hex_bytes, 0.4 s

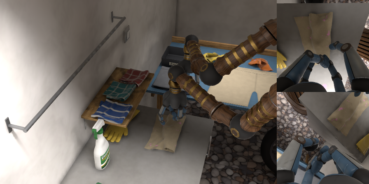R 256 1187 1649, -12 93 -35, -95 0 32, 73, tips 0 -32 179, -25 0 113, 0 61 181, 14 0 153. L 172 1187 1388, 0 100 0, 90 0 44, 84, tips 0 43 181, -13 0 143, 0 -61 184, -6 0 169. Base. Camera 2206, -1 59 81, 100 1 0

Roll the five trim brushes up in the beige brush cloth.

800800800800800800A068008008008008008008008008008008008007FA8017FF8008008000008009BD7C3B1280081E8006EA7CB56F8017D2800800800
